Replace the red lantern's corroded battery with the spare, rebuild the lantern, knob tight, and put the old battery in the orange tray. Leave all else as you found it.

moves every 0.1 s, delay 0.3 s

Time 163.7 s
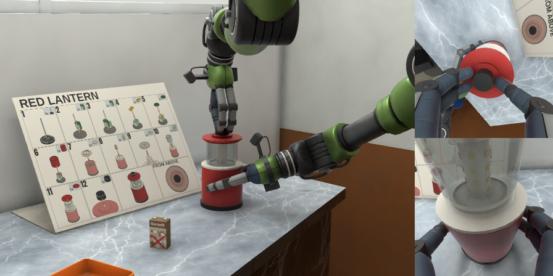C512 R511592576424538552556500583088t500448645i512553647m488553646e605518507 L509559578505599484471517594032t500525645i512476646m488475646e522496485

L498499499500443500500
L498498500501463501500
L499499499501482501500
hold
hold
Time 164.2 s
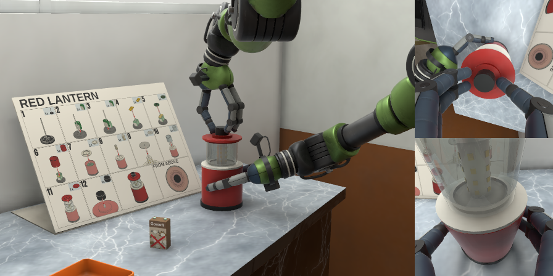C512 R511592576424538552556500583088t500448645i512553647m488553646e605518507 L509559577514598488426518565037t500527646i512474646m488474647e524494487

L500499499
Lt500495500i500503501m500505500
Rt500535497i500473498m500473498 Li500504501
Lt500494500i500505500m500505500
Lt500495500i500506500m500505500
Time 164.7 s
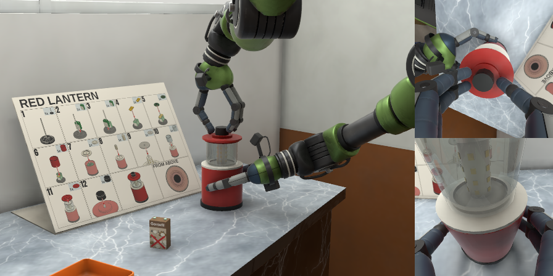C512 R511592576424538552556500583088t500448645i512553647m488553646e605518507 L509559577515599492413517546036t500527646i512474646m488474647e524494488

Lt500495498i500504499m500504499
Lt500487495i500509497m500510497
L500499499500504500500t500481492i500513495m500514495
L501499499499522500500t500483493i500511496m500513495
L501499500499543499500t500484494i500510497m500512496
L502500500500560499500
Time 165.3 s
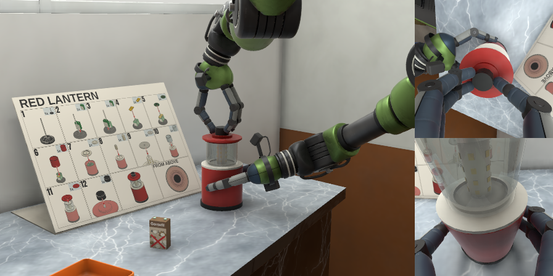C512 R511592576423538552556500583088t500448646i512553646m488553646e605518507 L508559578515599492413517546026t500522646i512480647m488479647e524494488

L502499500500564499500t500484494i500512496m500512496
L501500499501548500500t500482493i500514495m500512496
L499500499501528500500t500481493i500516494
Lt500482493m500508497
Lt500483494m500507498
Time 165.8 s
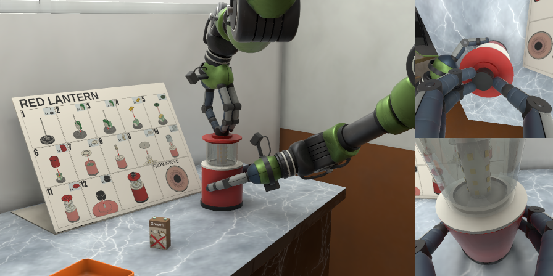C512 R511592576424538552556500583088t500448646i512553646m488553646e605518507 L509559578509598484450518584022t500520644i512480646m488483646e523495486

Lt500484494
hold
Lt500492498i500509498m500503499
Lt500501500i500501500m500500499
Lt500501500i500499500m500498500
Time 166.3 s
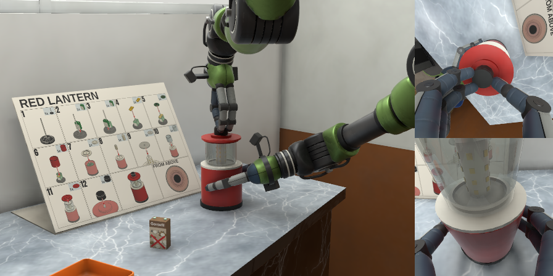C512 R511592576424538552556500583088t500447646i512552646m488552646e605518507 L509559578506598483471517594021t500519644i512478647m488485645e522496485

Lt500502500i500498500m500497500
Lt500503500i500497500m500495501
Lt500508500i500492499m500488501
Lt500517501i500488500m500479501
Lt500513501i500491500m500480501
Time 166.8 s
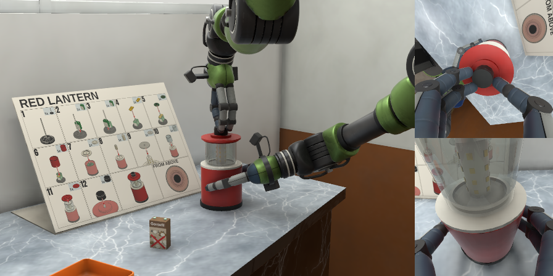C512 R511592576424538552556500583088t500448646i512552646m488552646e605518507 L509559578505598483471517594025t500521645i512476647m488484645e522496485

Lm500490500
Lt500502500m500498500
hold
hold
L500498498m500501500
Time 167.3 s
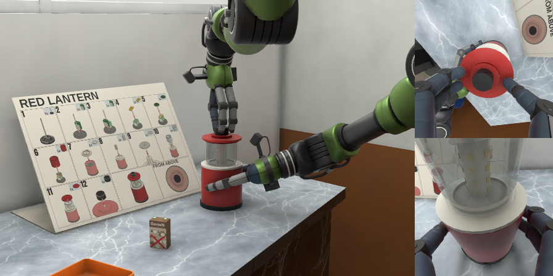C512 R511592576423538552556501583088t500448646i512553646m488552646e605518507 L509559578505598483471518594056t500537646i512465647m488463646e522496485

L500497498
L500491498
L500483499
L492472497500496503500
L479463494499490509500
R500498499 L467462481495482515500
R500495499 L461468463489476520500
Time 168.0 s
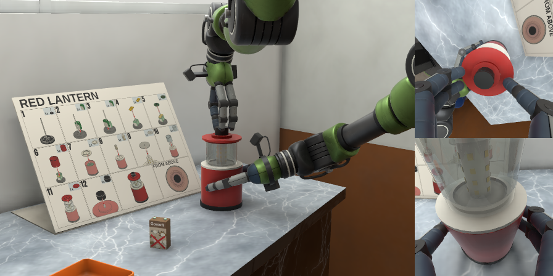C512 R511592576423538552556501583088t500448646i512553646m488552646e605518507 L509557578505598483471518594056t500537646i512465647m488464646e522496485

R500488499 L462477445485472523500
R500480500 L467486433482471525500
R502470508501502500500 L472492425481471525500
R506463521501504500500 L475495422481471525500
R510461534501506501500 L477497421482472525500
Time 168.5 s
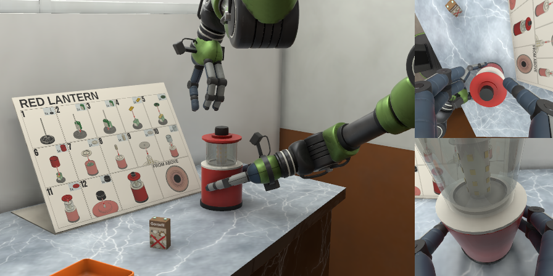C512 R511592576424539551556501583088t500448646i512553646m488552646e606518506 L497544569491596474447517583056t500537646i512465647m488464646e522498483

R513460542501508501500 L478498423482472524500
R514462548501509501500 L481499432484475522500
R514465550501510500500 L485499444487480518500
R513469552500510500500 L490499461491487513500
R512472553500510500500 L495499477495493507500
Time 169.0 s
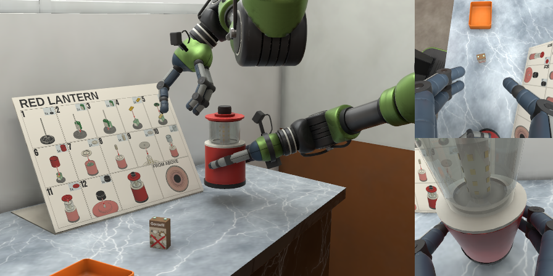C512 R513581583426539555559500580088t500448646i512553646m488552646e608518504 L487542541478583449417512555056t500537646i512465647m488464646e524504474

R509475555501510501500
R506477556501510500500
R503479557501510500500
R502478557501510500500
R500479556501510500500
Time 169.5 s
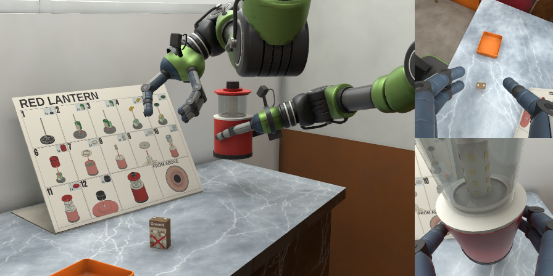C512 R518569604434539564569501572088t500448646i512553646m488552646e605518510 L482541523476570433406500534056t500537646i512465647m488464646e524507469

R500478556501510500500
R500478556500510500500
R500477556500510500500
R500478551500509501500
R500480543501508500500
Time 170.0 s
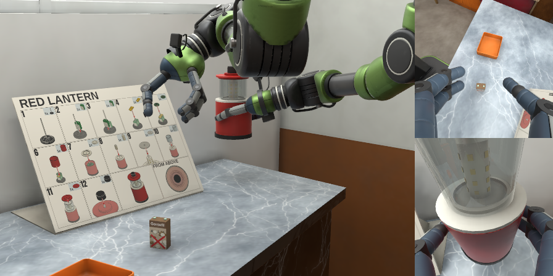C512 R519561631444539573579500561088t500448646i512553646m488552646e599515524 L481541523476570432406500533056t500537646i512465647m488464646e524507469

R500485529
R500490515501503500500
hold
R501495499
hold
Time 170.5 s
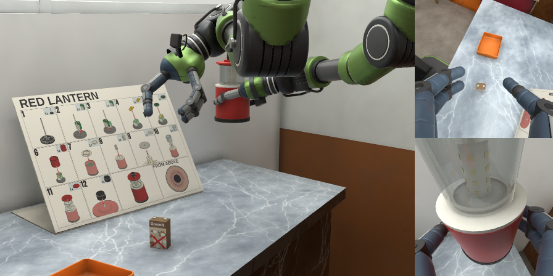C512 R519554651453539579586500551088t500448646i512553646m488552646e594509539 L481541523476570432406500533056t500537646i512465647m488464646e524507469

hold
hold
hold
hold
R500495497 L500500497
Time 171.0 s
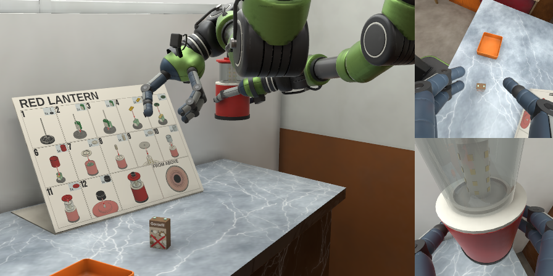C512 R520553653454538580587500550088t500448646i512553646m488552646e593508540 L482541523476570432406500533056t500537646i512465647m488464646e524507468

hold
hold
L500499498
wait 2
R501498498 L500500498
R501502498e499506501 L500505498e499505502
R501510498e499514501 L500513498e499513502
R500518498e499522501 L500522498e499521502
R500526498e499525502 L500529498e499525502
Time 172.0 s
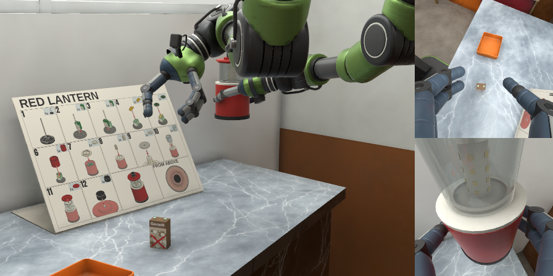C512 R519553653454538580587500550088t500448646i512553646m488552646e593508540 L481542523476570432406500533056t500537646i512465647m488464646e524507468

R500529498e498526503 L500532498e499526502
R500528498e499526503 L500531498e499526502
R500525498e499526502 L501528498e499526502
R501523498e499526501 L501526498e499526502
R501523498e499526501 L501526498e499526502
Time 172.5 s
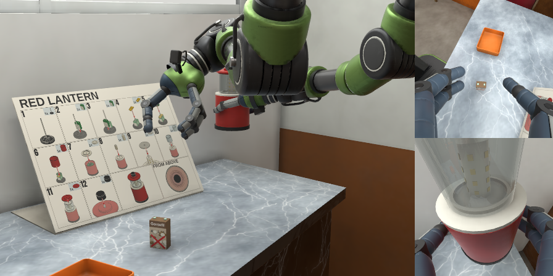C512 R519562653454539580587500550088t500448646i512553646m488552646e593516540 L481551523476570432406500533056t500537646i512465647m488464646e524515468

R501523498e499527501 L500526498e499526502
R500523498e499527501 L500526498e499526502
R500523498e499527501 L500526498e499526502
R500523498e499527501 L500526498e499526502
R500523498e499527501 L500526498e499526502
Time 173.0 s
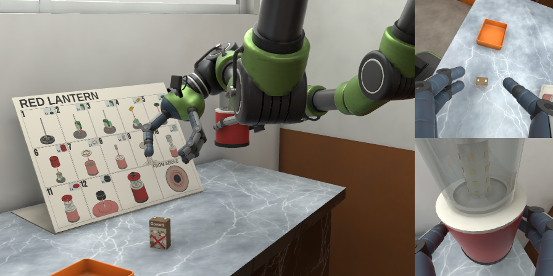C512 R520574653454538580587500550088t500448646i512553646m488552646e593527540 L482562522476570432406500533056t500537646i512465647m488464646e524526468

R501521498e500528500 L500524498e499526502
R501516498e500527499 L500519499e499525503
R501508498e500518500 Le499517503
R500501498e499509501
Re499501502
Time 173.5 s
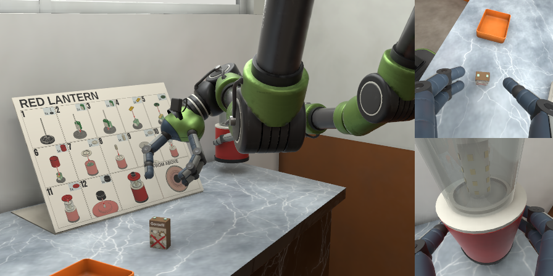C512 R519585653454538580587500550088t500448646i512553646m488552646e593538540 L481573522476570432406500533056t500537646i512465647m488464646e524537468

hold
hold
L500500498
hold
hold
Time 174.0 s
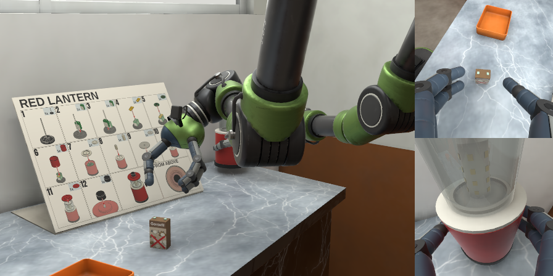C512 R519587653454538580587500550088t500448646i512553646m488552646e593543540 L481576523476570432406500533056t500537646i512465647m488464646e524541468

R501502498
R501507498
R501510499
R500508499501500500500
R500504498
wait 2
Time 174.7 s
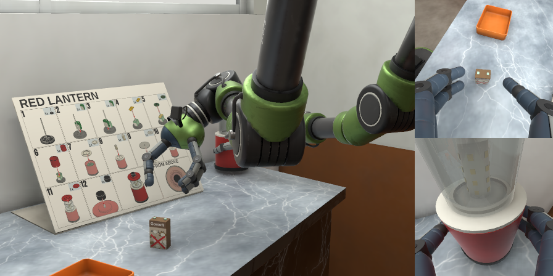C512 R520590653454538580587500550088t500448646i512553646m488552646e593542540 L481576522476570432406500533056t500537646i512465647m488464646e524542468

R501498498
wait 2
Rt500533496i500474498m500475498 L500501499t500501500i500499500
R500499499t500516500i500488500m500488500 L500510499t500502500i500497500m500498500
Rt500499500i500501500m500500501 L500520498
Rt500498500i500502500m500501500 L500527498i500498500
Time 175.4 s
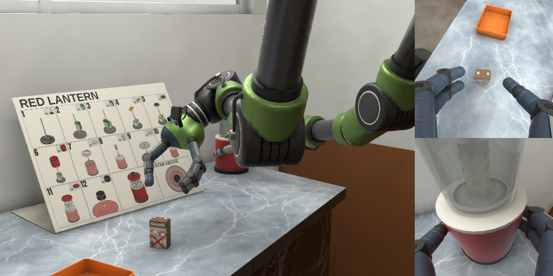C512 R519592653454538580587500550088t500448646i512553646m488552646e593542541 L481576522476570432406500533056t500537646i512465647m488464646e524542468

R500498499t500498500i500502500m500502500 L500527498
Rt500497500i500503500m500503500 L500519499
Rt500492500i500508500m500509500 L500510499
R500499498t500487500i500512500m500512500
R501498497t500490500i500509500
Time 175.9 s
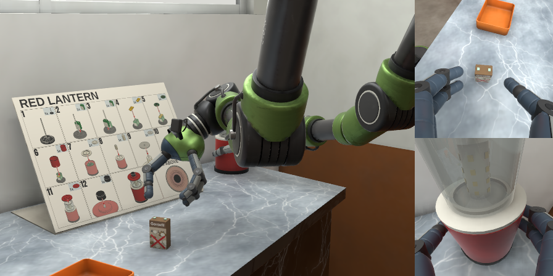C512 R520592653454538580587500550093t500445646i512555646m488554646e592542542 L481582522476569432406500533060t500539646i512462647m488462646e524541468

R504498492
R507498486
R511498480
R513497476
R517495469
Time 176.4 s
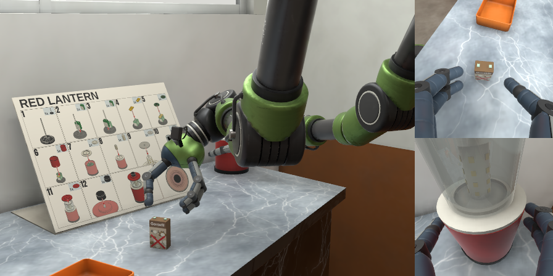C512 R520591653454538580587500550118t500432646i512567646m488567646e593542541 L481586522476570432406500533060t500539646i512462647m488462646e524541469

R520493463
R524490457
R525489455
R523490459
R518492466
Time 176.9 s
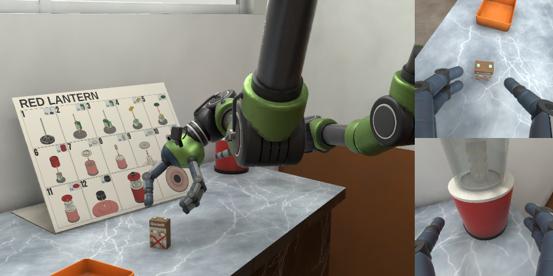C512 R525590643454538580587500550118t500432646i512567646m488567646e598548529 L481586522476570432406500533060t500539646i512462647m488462646e524541469

R511494478
hold
R502498496
hold
hold
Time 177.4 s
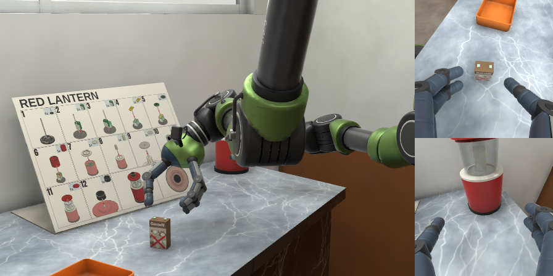C512 R534587628454538580587500550118t500432646i512567646m488567646e605552512 L481586522476570432406500533060t500539646i512462647m488462646e524541469

hold
hold
R500500499
hold
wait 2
L498506493500499500500t500496500i500504500m500504500
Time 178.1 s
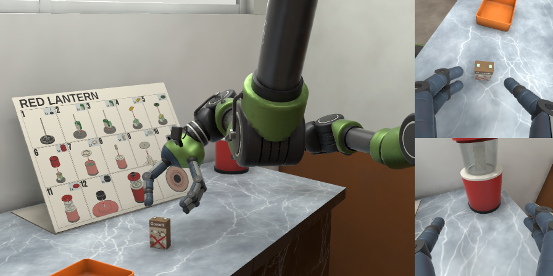C512 R534587627454538580587500550118t500432646i512567646m488567646e606552511 L481586522476570432406500533060t500539646i512462647m488462646e524541469

L496513488t500495500i500505500m500505500
L494518482t500495500i500505500m500505500
L494519481i500502500m500502500
L494517482t500489498i500508499m500508499
L495515484t500496499i500503499m500503499
L497510489t500501500i500501500m500501500
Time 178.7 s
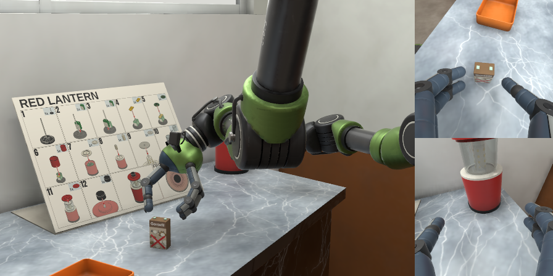C512 R534587627454538580587500550118t500432646i512567646m488567646e606552511 L480589520477569432405500533052t500535646i512466647m488466646e523542467

L498505494m500498501
hold
Li500499500
hold
hold
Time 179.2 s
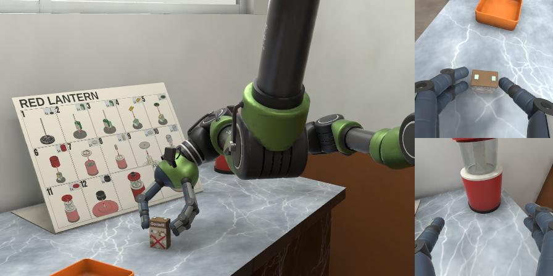C512 R534587627454538580587500550118t500432646i512567646m488567646e606552511 L479595514477569432405500533045t500531645i512470646m488469646e523545462

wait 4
Lt500495500i500505500m500505500
hold
Li500505500m500505500
Lt500495500i500505500m500505500
Li500505500m500505500
Lt500496500i500505500m500505500
Lt500498499i500502499m500502499
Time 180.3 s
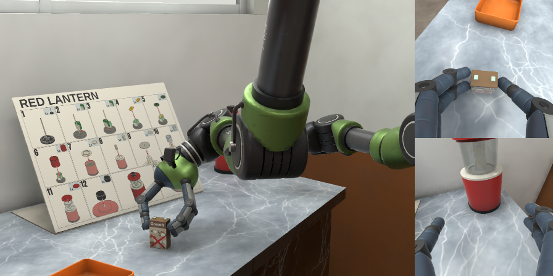C512 R534587627454538580587500550118t500432646i512567646m488567646e606552511 L479595514477569432405500533038t500528645i512473647m488473647e523545462

Lt500492497i500506498m500506498
L500500500t500486495i500510496m500511496
Lt500484495i500512497m500512497
L501495500m500512496
L501487499
L497479493500498500500i500512496
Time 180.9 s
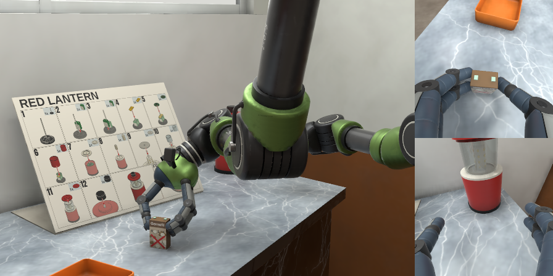C512 R534587627454538580587500550118t500432646i512567646m488567646e606552511 L478595514477569432405500533031t500524645i512477646m488477646e523545462

L490473483500496500500
L481473468500492500500
L472475452500489500500
L466478440500486500500
L463480434499485500500
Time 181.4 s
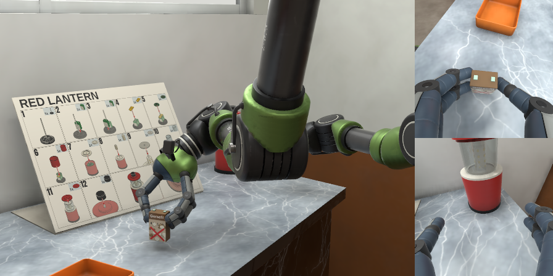C512 R534587627454538580587500550118t500432646i512567646m488567646e606552511 L478590513478570432405500531030t500523644i512477646m488477646e523545461

L463482431499484500500
L464484430499485501500
L466489430499485501500
L468497432499487501500
L473506440499489501500
